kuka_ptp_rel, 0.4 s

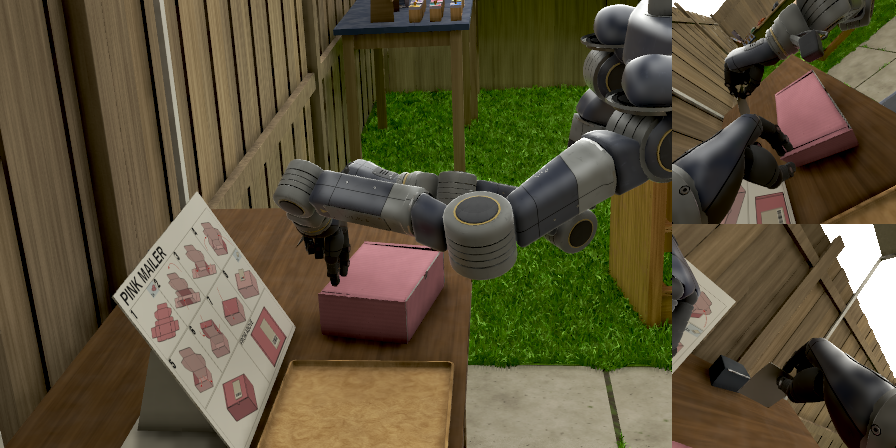R joints -8 20 -32 95 -65 -61 62, 597 -74 971, 76 -23 -61, 59 -14 79, 0, tips 16 48 122, 16 60 124, 7 45 63, -10 43 56, -22 42 51. L joints 31 77 -77 57 111 -78 -71, 566 107 916, -1 -9 -100, 5 100 -9, 15, tips 15 -32 124, 23 -62 125, 7 -62 125, -10 -40 66, -22 -39 59. Torso joints 545. Base. Camera 302 1637 1595, 16 -92 -36, -99 -14 -7

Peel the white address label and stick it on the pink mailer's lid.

R: PTP_REL {A1 -4.95, A2 -9.36, A3 -4.15, A4 8.98, A5 -8.21, A6 -7.80, A7 0.98}
L: PTP_REL {A1 -0.08, A2 -0.01, A3 0.01, A4 -0.18, A5 0.02, A6 -0.04, A7 -0.09}
L: GRIP(14.8)
